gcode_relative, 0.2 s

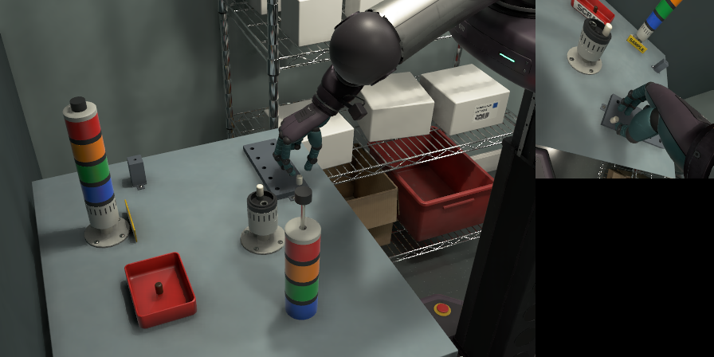R 370 -200 57, -1 0 -100, 99 -13 -1, 21, tips 15 29 124, 24 65 125, 6 65 125, -10 40 66, -21 39 60. Base. Camera 803 772 833, -28 -75 -60, -93 36 -2

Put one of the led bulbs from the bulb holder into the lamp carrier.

G91 G1 X-0.3 Y0.1 Z-10.5 A0.0 B0.0 C0.0 S20.8
